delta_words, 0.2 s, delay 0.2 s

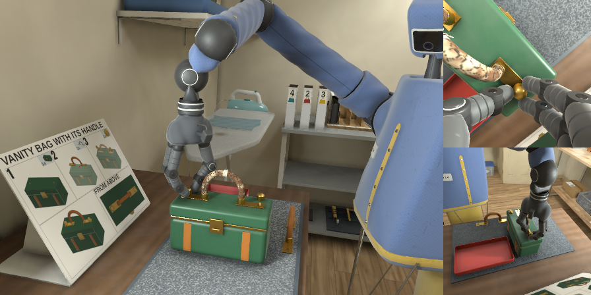R -64 334 829, 0 100 0, -87 0 -50, 8, tips 0 -16 176, 15 16 178, -15 13 177. Camera 496, 1 27 96, 100 -5 0

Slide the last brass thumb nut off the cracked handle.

R left 1 up 1 away 1 ccw 23 close 8t500510496i500491497m500495499
